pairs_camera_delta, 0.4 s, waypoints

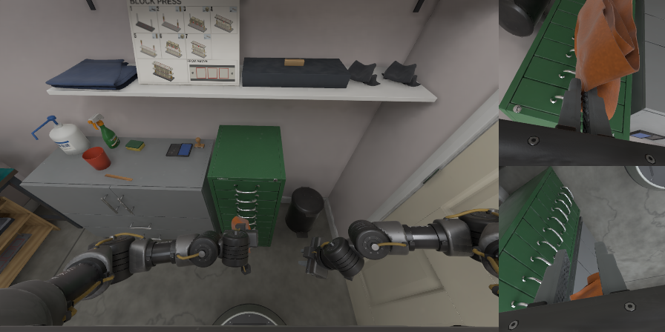R 194 328 681, -26 43 87, -34 80 -50, 30. L -20 249 718, 9 12 99, -100 3 8, 5. Base. Head 0 48. Camera 1637, 0 -67 -74

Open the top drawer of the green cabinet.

R: position x=+0 y=+0 z=+0 | L: position x=+0 y=+0 z=+0 grip=+2
